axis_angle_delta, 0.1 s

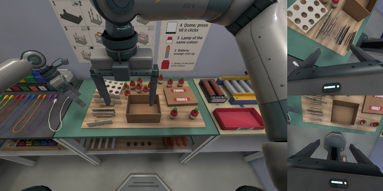R 359 48 336, 0 0 -100, 0 -100 0, 128. L 537 360 137, -3 -35 -93, -76 -60 25, 128. Base. Head 0 48. Camera 134 3 613, 67 0 -74, 0 -100 0

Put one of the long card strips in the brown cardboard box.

right position: 0.0 0.0 0.0; rotation: 0.95 -0.30 0.00 0.1
left position: 3.3 -3.6 0.2; rotation: 0.25 -0.23 -0.94 12.8
base: 0.0 0.0 0.0
